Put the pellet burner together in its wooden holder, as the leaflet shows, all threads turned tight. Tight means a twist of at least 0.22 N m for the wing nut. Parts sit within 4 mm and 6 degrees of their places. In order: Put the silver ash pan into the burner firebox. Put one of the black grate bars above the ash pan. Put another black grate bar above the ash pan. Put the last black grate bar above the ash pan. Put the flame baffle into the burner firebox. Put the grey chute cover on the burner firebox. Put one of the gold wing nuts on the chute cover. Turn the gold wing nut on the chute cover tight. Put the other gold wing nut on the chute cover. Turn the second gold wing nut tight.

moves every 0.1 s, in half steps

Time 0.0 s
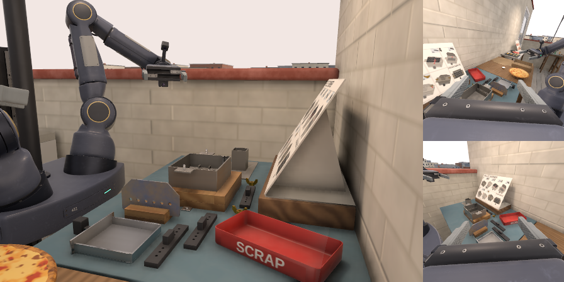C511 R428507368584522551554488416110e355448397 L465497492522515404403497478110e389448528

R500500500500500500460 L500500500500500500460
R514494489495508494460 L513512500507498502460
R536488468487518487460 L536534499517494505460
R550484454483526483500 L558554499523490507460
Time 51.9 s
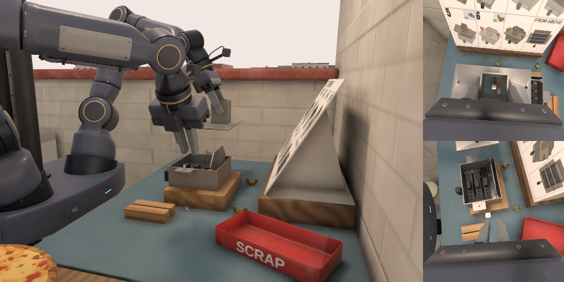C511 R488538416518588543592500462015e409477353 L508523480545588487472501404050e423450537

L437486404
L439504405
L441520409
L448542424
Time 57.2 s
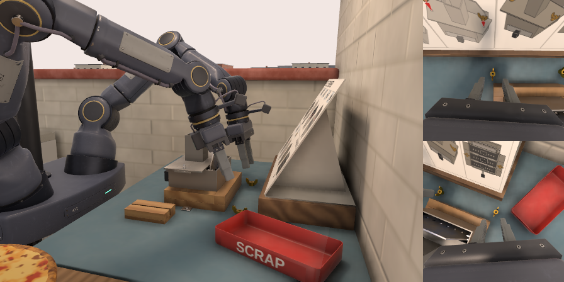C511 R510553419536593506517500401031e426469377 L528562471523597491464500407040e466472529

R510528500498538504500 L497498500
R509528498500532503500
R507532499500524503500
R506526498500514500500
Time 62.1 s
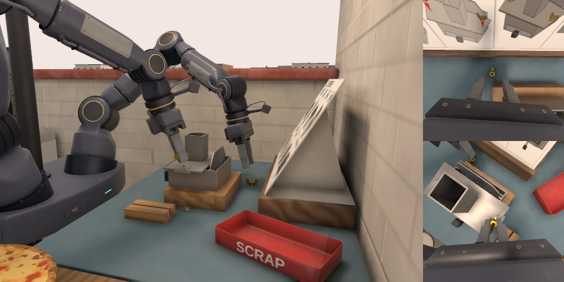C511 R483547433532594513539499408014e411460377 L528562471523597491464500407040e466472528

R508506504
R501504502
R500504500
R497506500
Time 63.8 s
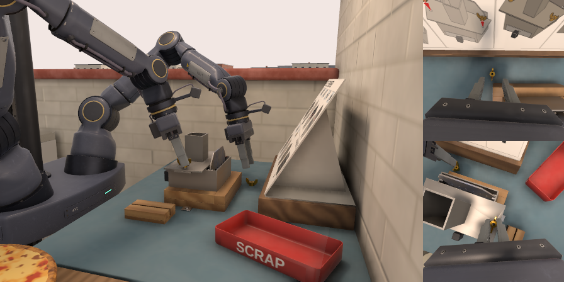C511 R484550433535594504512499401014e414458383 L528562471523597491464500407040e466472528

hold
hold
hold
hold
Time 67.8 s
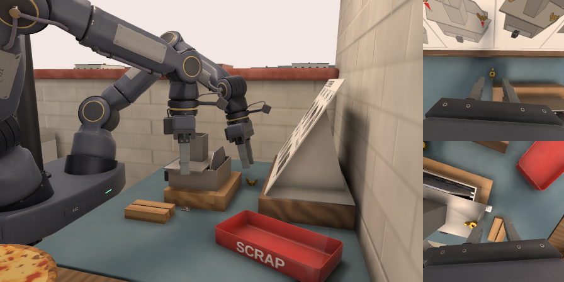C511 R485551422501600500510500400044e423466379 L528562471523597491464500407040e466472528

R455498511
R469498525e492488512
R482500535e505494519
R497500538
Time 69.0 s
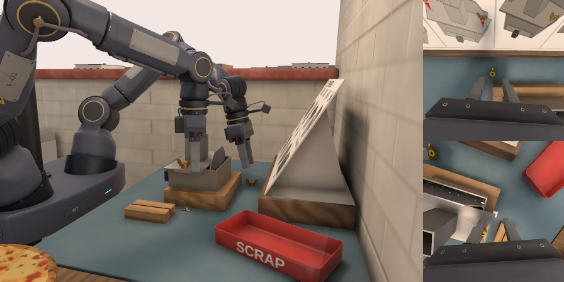C511 R490551427500600500510500401045e429469383 L528562471523597491464500407040e466472528

R482498465
R467498472
R452498485
R448500499
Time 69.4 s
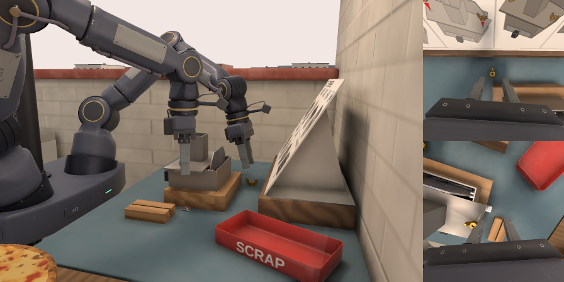C511 R485551422501600500510500400044e423466379 L528562471523597491464500407040e466472528

R453500512
R471498524
R484498534
R497498538
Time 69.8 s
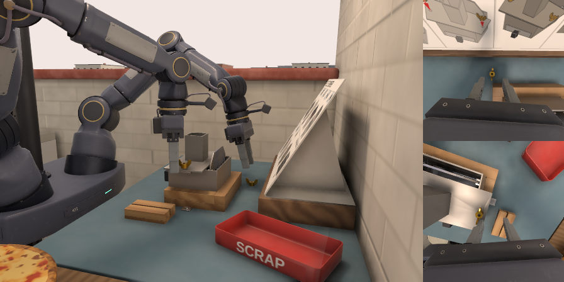C511 R478551426501600500510500400044e420463380 L528562471523597491464500407040e466472528

R511498535
R523498528
R528500516
R521500506
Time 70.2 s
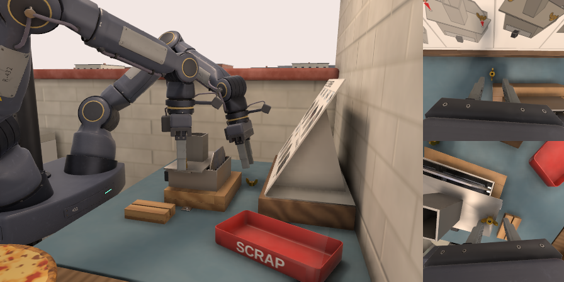C511 R482551431500600500510500401044e425465383 L528561471523597491464500407040e466472528

R511500501
hold
hold
hold
hold
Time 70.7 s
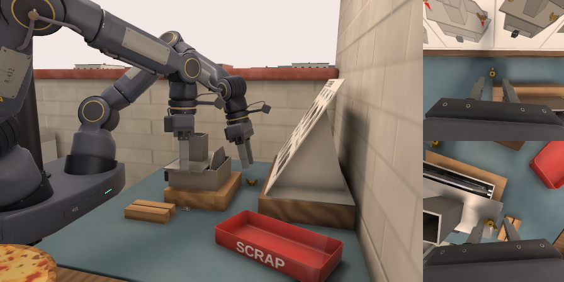C511 R483551431500600500510500401044e426466384 L528562471523597491464500407040e466472528

R510498500500502500500
R522498498
R528498490
R526498481
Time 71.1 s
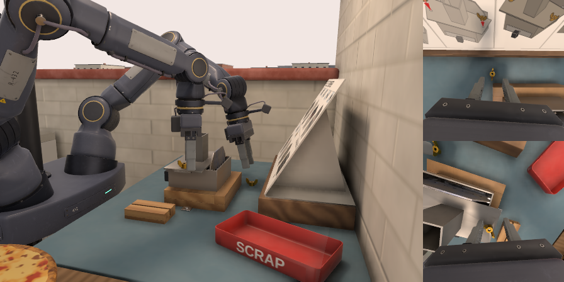C511 R487551431500600500509500400045e429468384 L528562471523597491464500407040e466472528

R517498471
R507500464
R490498462
R476500468
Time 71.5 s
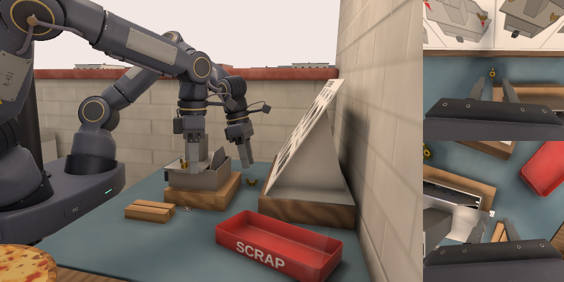C511 R489551423500600500509500400045e428468381 L528562471523597491464500407040e466472528

R458500480
R447498492
R450498505
R463498517
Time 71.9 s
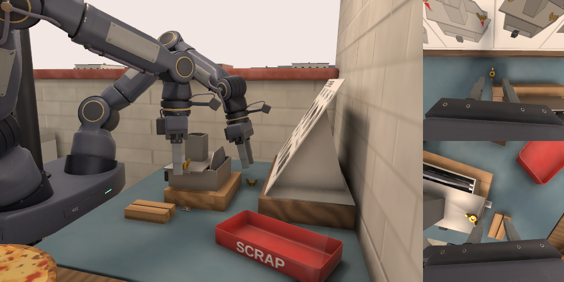C511 R480551422500600500509500400044e421464379 L528561471523597491464500407040e466472528

R478500530
R491498536
R505498537
R516498533
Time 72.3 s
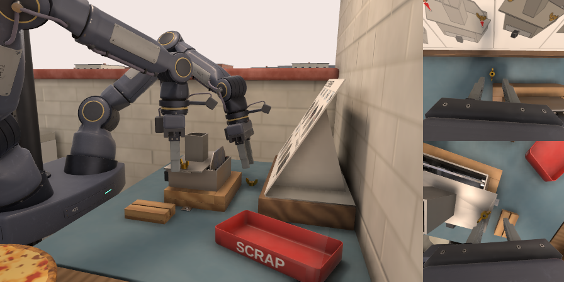C511 R479551428500600500509500400044e422464381 L528562471523597491464500407040e466472528

R525500521
R526500510
R516502510
R506502513
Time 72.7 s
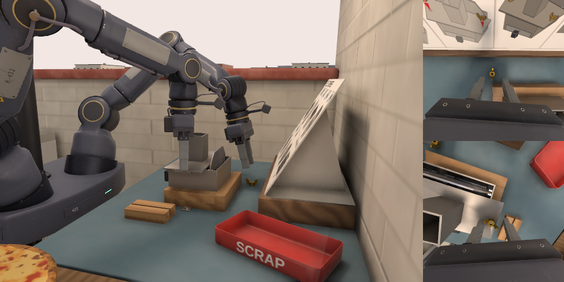C511 R483551432500600500509500400044e427466384 L528562471523597491464500407040e466472528

R499502511
hold
hold
R499498498500500500460
R499498498500500500460
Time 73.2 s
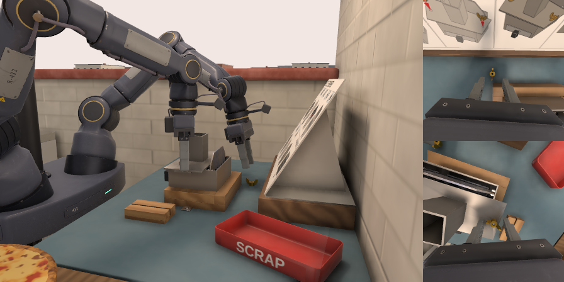C511 R483552433500600500509500400044e427467385 L528562471523597491464500407040e466472528

R497500500500500500460
R497500500500500500462
hold
hold
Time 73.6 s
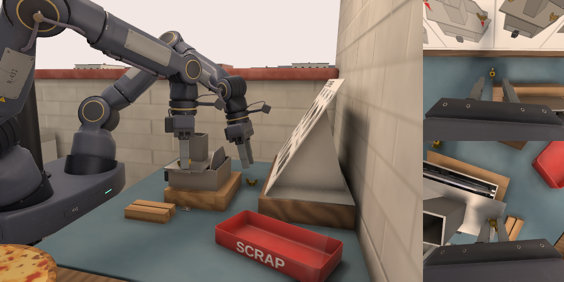C511 R483552433500600500509500400015e427467385 L528562471523597491464500407040e466472528

hold
hold
R497498500500544500500
R497498500500588500500
R497498500500606500500
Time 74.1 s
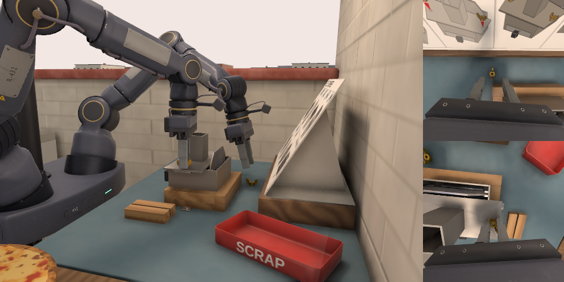C511 R483552433500600500479500402014e426465387 L528562471523597491464500407040e466472528

R497498500500602500500
R497498500500586500500
R497498500500566500500
R497498500500556500500
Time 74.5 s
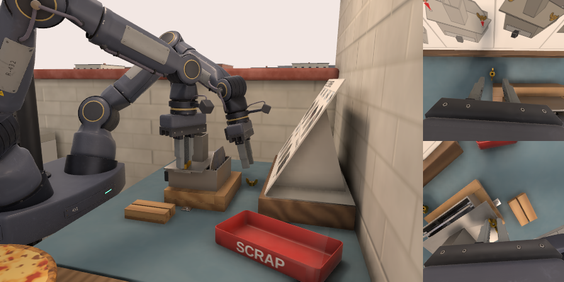C511 R483552433500600500426500433015e425462390 L528562471523597491464500407040e466472528

R497498500500552500500
R497498500500532500500
R497498500500514500500
hold
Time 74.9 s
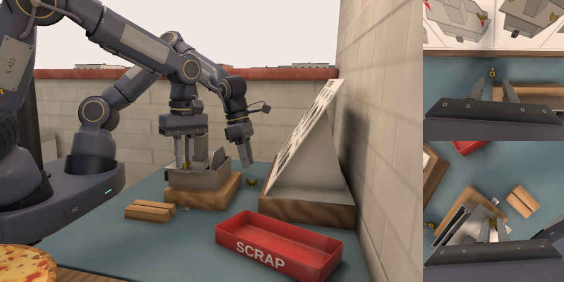C511 R483552433500600500413500451015e424461392 L528562471523597491464500407040e466472528

hold
R499498498500502500521
hold
hold
hold
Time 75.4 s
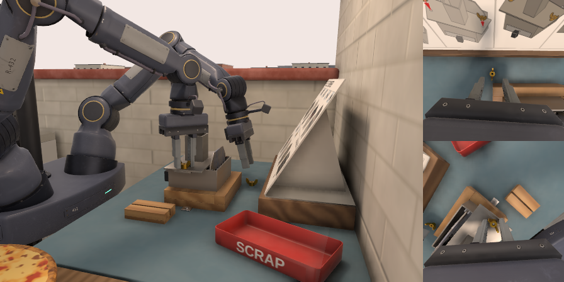C511 R483552433500600500412500452033e424461392 L528561471523597491464500407040e466472528

R497498500500502500500
hold
R497496500 L498502501
R497476500 L504522502501500502500
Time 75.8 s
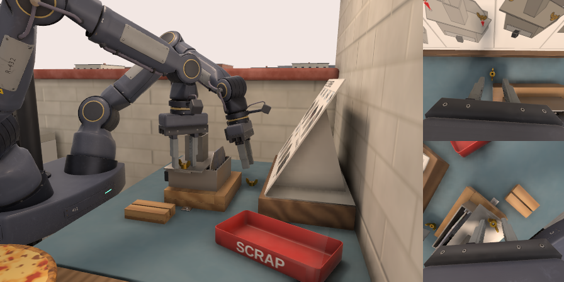C511 R483551433500600500412500453036e424461392 L528562471523597491464500407040e466472528

R499454498499498498500 L508546501501498502500
R500452487493488495500 L510552500
R501464473489478493500 L509546498502500499460
R501474460485472491500 L506536498
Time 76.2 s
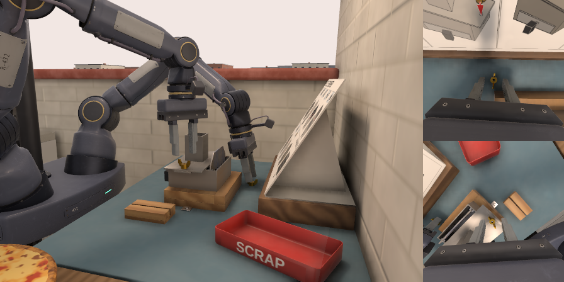C511 R484542429504600495418500443036e420459391 L531573471522597492464500407040e471477526

R502484455484470490500 L503526497
R502488452484468487500 L502512499
R503490453486468486500
R505492452487470484500 L499498498
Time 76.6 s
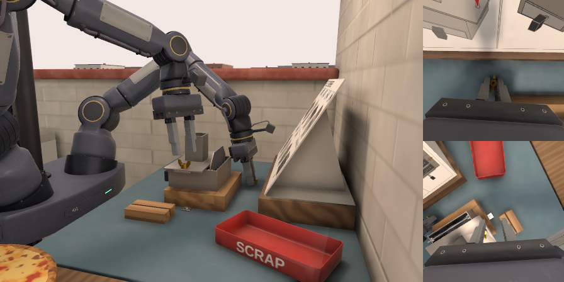C511 R485540419515598486433500426036e414456388 L531575471523597492464500407015e472479526

R505492452487470484500
R503494453487470484500
R505494455490470485500
R505494455490470485500
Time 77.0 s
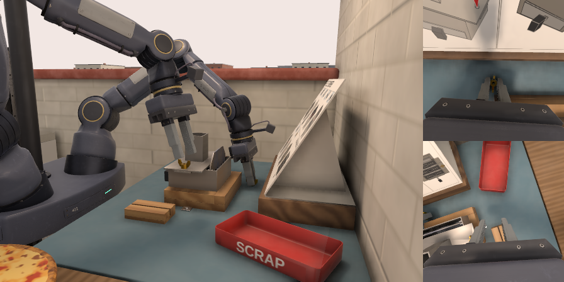C511 R487539409530594484451500413036e406454384 L531575471523597492464501407015e472479525

R505494455490472482500
R503496456492470481500
R504496461495472484500
R503496475497482490500
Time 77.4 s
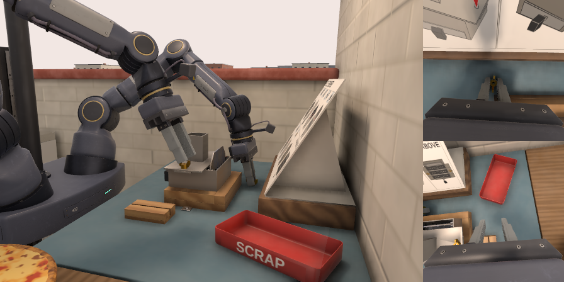C511 R488538400544589486470500405036e397453381 L531575471523597492464501407015e472479525

hold
hold
hold
L498480501500498500500
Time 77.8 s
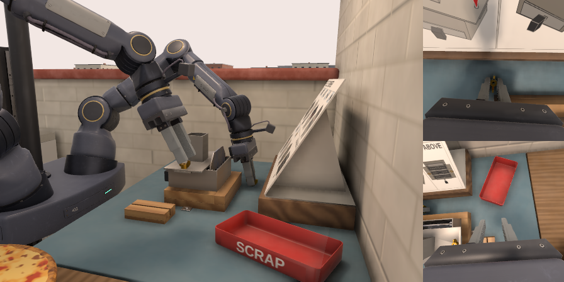C511 R488538400545588487471500404036e396453380 L531575471522597492464501407015e472479525

L497458500
L494434499
L491420502
L485410504500498500500
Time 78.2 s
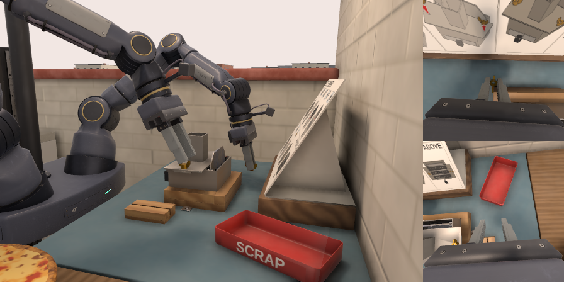C511 R488538400545588487471500404036e396453380 L530561471523597492465501406015e468474527

L475406505
L461408506
L449416508501498502500
L433430513
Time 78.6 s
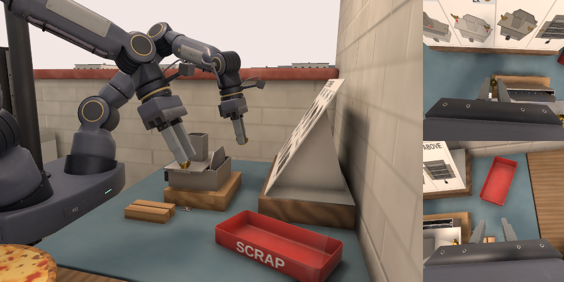C511 R488538400545588487471500404036e396453380 L521542472523597493467501406015e457465530

L417448516500498500500
L407474519500498500500
L404496519
L411518518501498502500
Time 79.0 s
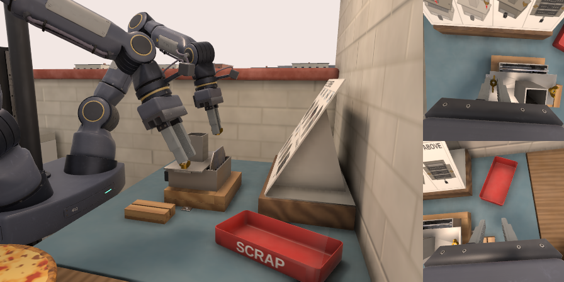C511 R488538400545588487471500404036e396453380 L502538476523597493468501405015e441456534

L423532516
L449538510
L474534506498498501500
L487522503
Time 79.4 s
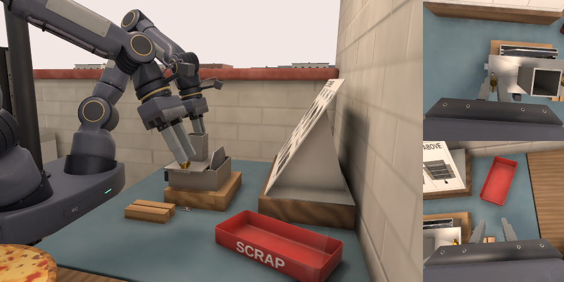C511 R488538400545588487471500404036e396453380 L493546478522597493469501405015e435454535

L494506502500500500500
hold
hold
L510500497
L522502495
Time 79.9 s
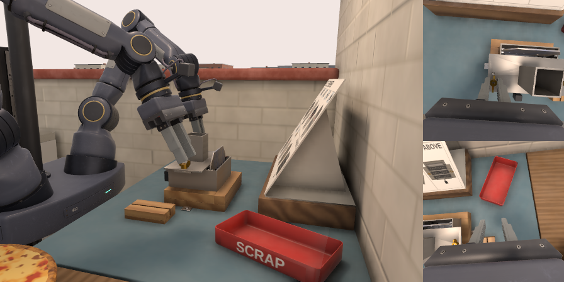C511 R488538400545588487471500404036e396453380 L493546478523597493469501405015e436454535

L522506495
L515506496
L509504498
L503504500
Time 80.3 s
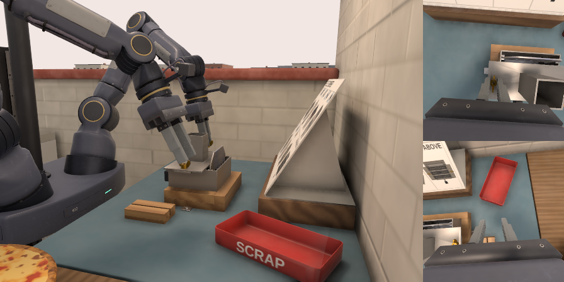C511 R488538400545588487471500404036e396453380 L498547477522597493469501405015e440455535

L500506500
L497508500
L497508500
L498506501
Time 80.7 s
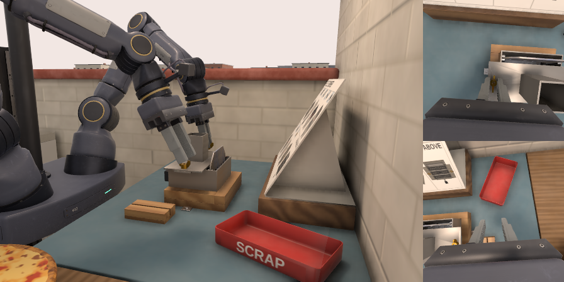C511 R488538400545588487471500404036e396453380 L498549477523597493469501405015e441456535

L498508501
L498508501500502500500
L496508501500516500500
L496506501500530500500
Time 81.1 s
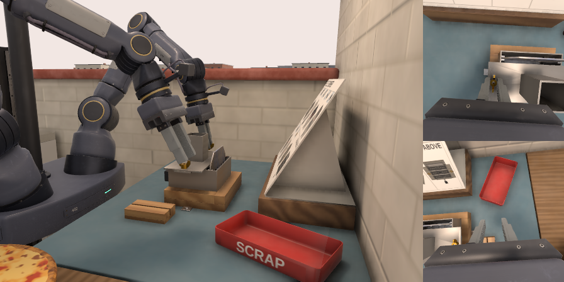C511 R488538400545588487471500404036e397453380 L498549477523597492465501406015e441456535

L496506501501536502500
L497506503501536502500
L497504503501524502500
L497500503
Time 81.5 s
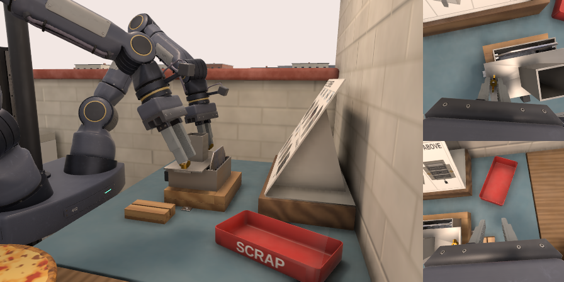C511 R488538400545588487471500404036e396453380 L498549476520597487445500417015e441457537

hold
R497498500
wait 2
L498492501
L497486503499498498500
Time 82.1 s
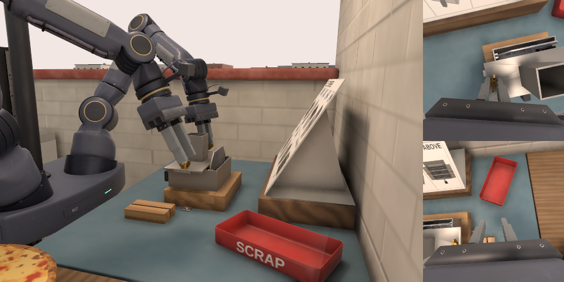C511 R488538400545588487471500404036e396453380 L498549477520597487444501417015e440457537

L491484502497490493500
L485490504496478488500
L481492505493474485500
L481492505493474485500
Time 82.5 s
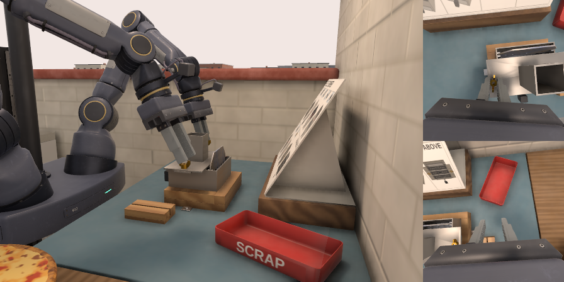C511 R488538400545588487471500404036e396453380 L496547477528595487455501411015e433453537

L479492506493472485500
L481494505493474485500
L488496504495484491500
hold
